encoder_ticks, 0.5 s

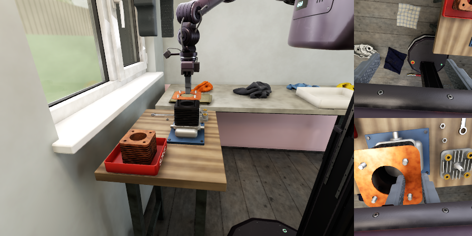R joints 106 51 -124 112 -66 1 -31, 431 -240 186, 0 0 -100, -1 -100 0, 27. L joints 143 45 -128 115 -78 33 151, 434 227 399, 0 0 -100, 0 -100 0, 110. Torso joints 838. Base. Camera 369 512 383, 14 -91 -40, -99 -14 -2
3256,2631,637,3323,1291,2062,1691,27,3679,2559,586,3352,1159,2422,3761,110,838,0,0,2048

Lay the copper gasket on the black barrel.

3180,2627,654,3291,1319,2019,1667,0,3679,2559,586,3352,1159,2422,3761,110,838,0,0,2048
